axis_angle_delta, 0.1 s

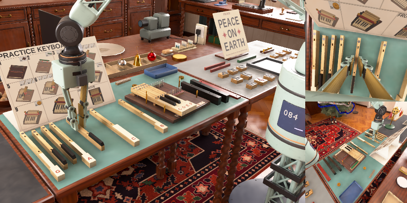R 790 -501 38, 0 0 -100, -100 0 0, 19. Base. Camera 1239 386 624, -60 -66 -45, -75 66 3

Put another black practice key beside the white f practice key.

position: 0.0 0.0 0.0; gripper: 0.0
base: 0.0 0.0 0.0
